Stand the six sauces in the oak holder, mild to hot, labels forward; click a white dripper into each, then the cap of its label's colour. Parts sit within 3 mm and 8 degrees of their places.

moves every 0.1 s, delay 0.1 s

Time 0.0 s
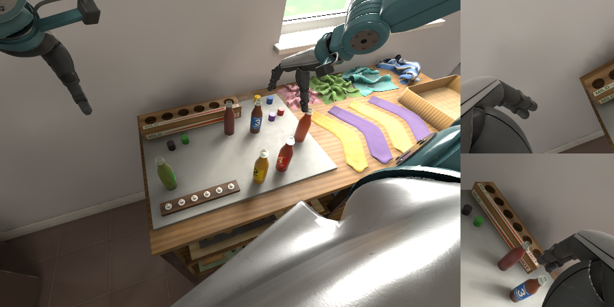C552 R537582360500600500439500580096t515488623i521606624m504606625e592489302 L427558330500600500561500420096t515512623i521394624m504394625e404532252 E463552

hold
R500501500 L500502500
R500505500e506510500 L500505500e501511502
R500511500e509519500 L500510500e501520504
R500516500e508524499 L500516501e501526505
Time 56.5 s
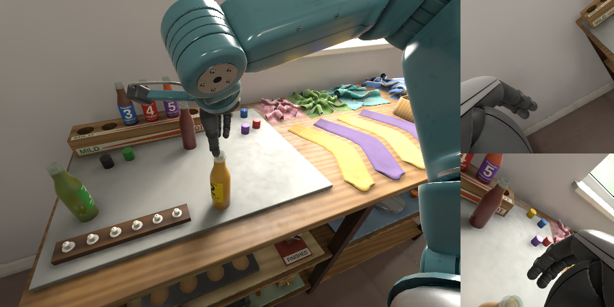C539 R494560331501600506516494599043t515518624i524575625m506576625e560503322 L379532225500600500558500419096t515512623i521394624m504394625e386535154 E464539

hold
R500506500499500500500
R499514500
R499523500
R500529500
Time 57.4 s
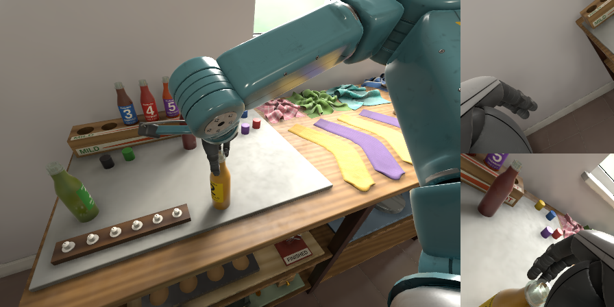C539 R494574331501600505516495599043t515518624i524575625m506576625e557508325 L379532225500600500558500419096t515512623i521394624m504394625e386535154 E464539

R500500500
Rt500504500i500498500m500497500
Rt500506500i500495500m500495500
Rm500495500
Rt500505500i500495500m500495500
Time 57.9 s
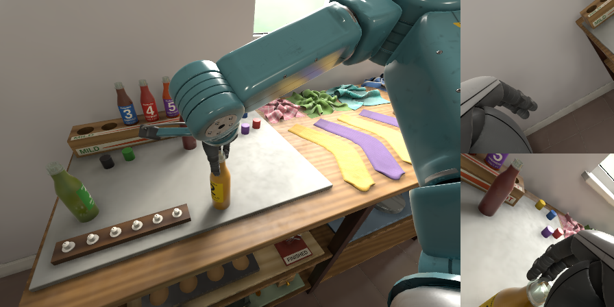C539 R494574331501600505516495599036t515522624i524572625m506573625e556508325 L379532225500600500558500419096t515512623i521394624m504394625e386535154 E464539

Rt500504500i500495500m500495500
Rt500504500m500495500
Rt500504500i500495500m500495500
Rt500504500i500495500m500495500
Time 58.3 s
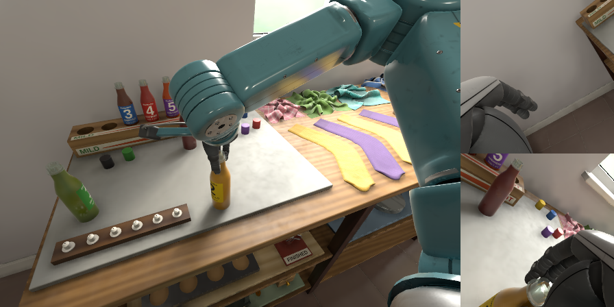C539 R494574331501600505516495599027t516526624i524567625m506567625e556508325 L379532225500600500558500419096t515512623i521394624m504394625e386535154 E464539

Rt500504500i500495500m500495500
Rt499500500i500495500m500499500
Rt500504499i500499500m500498499
Rt500511497i499497499m500495498
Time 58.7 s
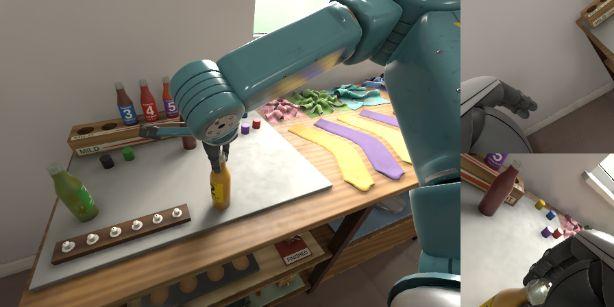C539 R494574331501600505516495599021t515528625i524563626m506564626e557508325 L379532225500600500558500419096t515512623i521394624m504394625e386535154 E464539

Rt502518495i499494498m500492497
Ri499492497
Rt502518495i499491497m499491496
hold
Ri498492498
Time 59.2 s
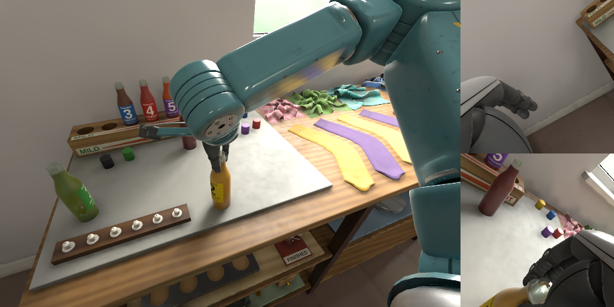C539 R494574331501600505516495599019t516529624i524562625m507563625e557508325 L379532225500600500558500419096t515512623i521394624m504394625e386535154 E464539

hold
hold
R500494500500499500500
R500487501
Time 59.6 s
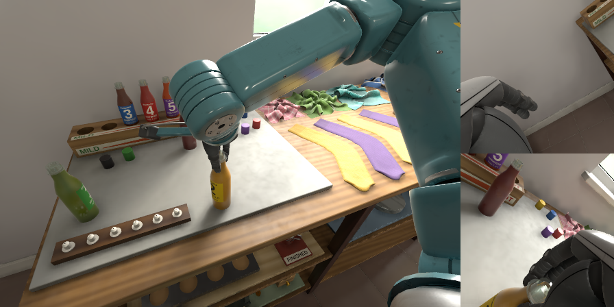C539 R494574331501600505516495599018t516530624i524563626m506563625e557508325 L379532225500600500558500419096t515512623i521394624m504394625e386535154 E464539

R502476509500496500500
R503466517500493500500
R505461526500490500500
R506460533500488500500e529504496
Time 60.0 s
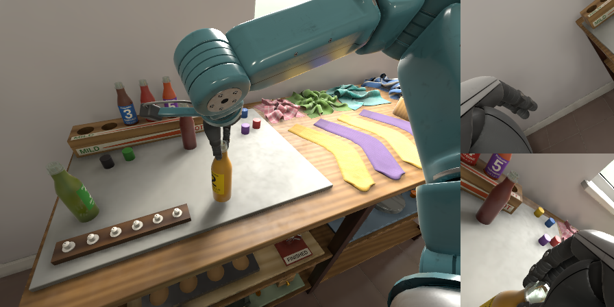C539 R494565335501600504510495599017t516530624i524561625m506563625e562506323 L379532225500600500558500419096t515512623i521394624m504394625e386535154 E464539

R507462537500487500500
R507463538501486500500t499516495i499496498m500489496
R507464538501486500500
R507466538501487500500
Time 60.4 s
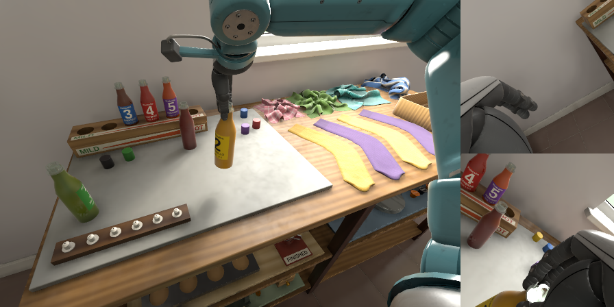C539 R497551348500600504495496600016t517531624i523559625m506564625e573507321 L379532225500600500558500419096t515512623i521394624m504394625e386535154 E464539

R506473535501489500500
R505482529500492500500
R503494518500494500500
R501502509501496500500
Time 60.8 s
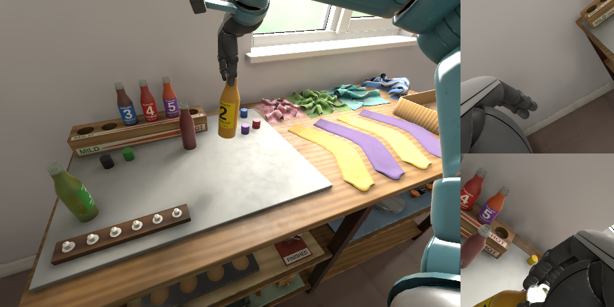C539 R499538364499600504476496597016t516531624i523559624m506564626e575508321 L379532225500600500558500419096t515512623i521394624m504394625e386535154 E464539

R501504503
hold
hold
hold
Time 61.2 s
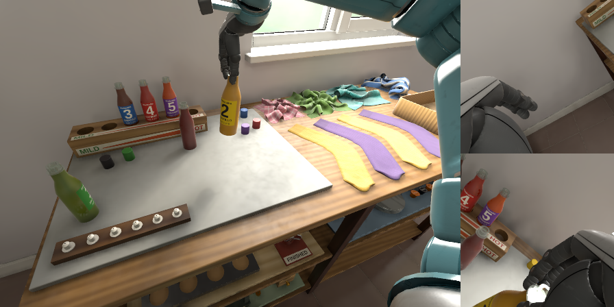C539 R500539367499600505473495596016t516531624i523559624m506564626e576509321 L379532225500600500558500419096t515512623i521394624m504394625e386535154 E464539

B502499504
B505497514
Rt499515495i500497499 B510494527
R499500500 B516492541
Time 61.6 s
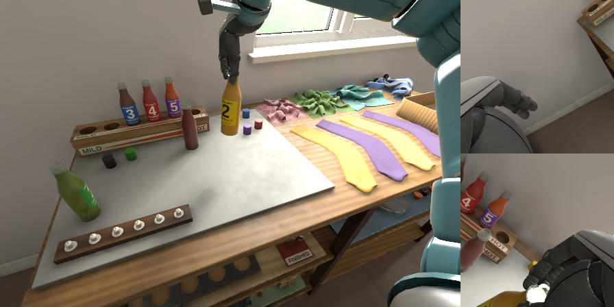C539 R500539367499600505473495596016t516531624i523559624m506564626e576509321 L379532225500600500558500419096t515512623i521394624m504394625e386535154 E464539

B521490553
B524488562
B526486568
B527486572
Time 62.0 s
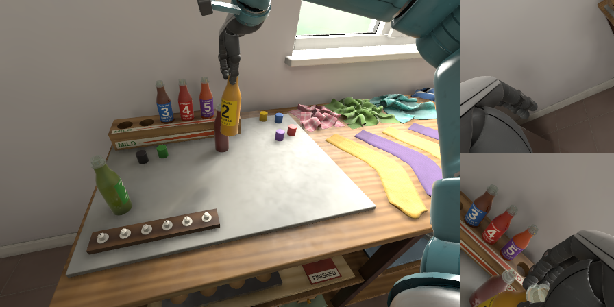C539 R500539366499600505473495596016t516531624i524559624m506564626e576509321 L379533225500600500558500419096t515512623i521394624m504394625e387535154 E464539

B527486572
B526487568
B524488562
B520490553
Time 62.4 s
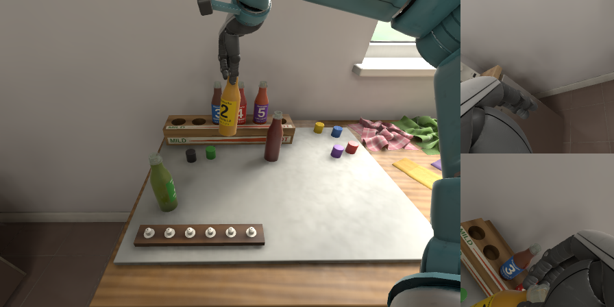C539 R500539366499600505473495596016t516531624i524559624m506564626e576509321 L379533225500600500558500419096t515512623i521394624m504394625e387535154 E464539

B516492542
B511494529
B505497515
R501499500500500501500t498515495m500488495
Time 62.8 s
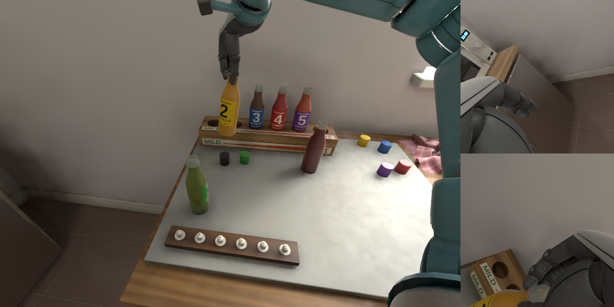C539 R500539366499600505473495596016t516531624i524559624m506564626e576509321 L379533225500600500558500419096t515512623i521394624m504394625e387535154 E464539

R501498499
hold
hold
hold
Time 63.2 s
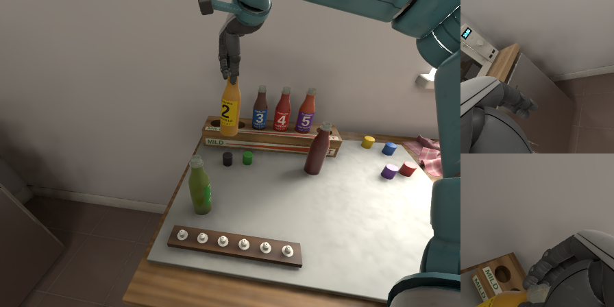C539 R500539367498600505473495596016t515531624i524559624m507564626e576509321 L378532225500600500558500419096t515512623i521394624m504394625e386535154 E464539

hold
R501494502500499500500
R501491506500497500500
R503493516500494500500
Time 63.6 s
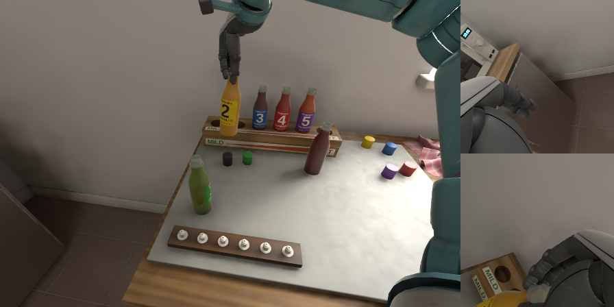C539 R500539367498600505473495596016t515531624i524559624m507564626e576509321 L379532225500600500558500419096t515512623i521394624m504394625e386535154 E464539

R505499528500491500500
R508508539500488500500
R509515545501486500500
R509519546501485500500
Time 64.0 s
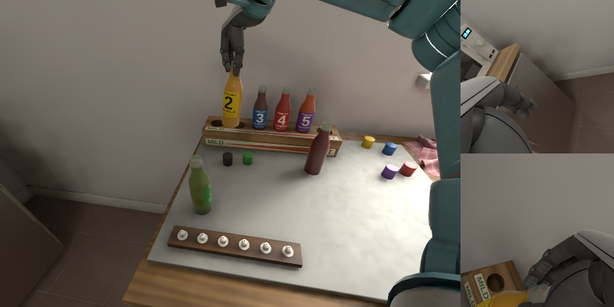C539 R502538377498600504461495592016t515531624i524559624m507564626e576511322 L379532225500600500558500419096t515512623i521394624m504394625e386535154 E464539

R508520545501485500500
R507523540501486500500
R506524532501488500500t500515495i500498500m499487494
R504520520501492500500
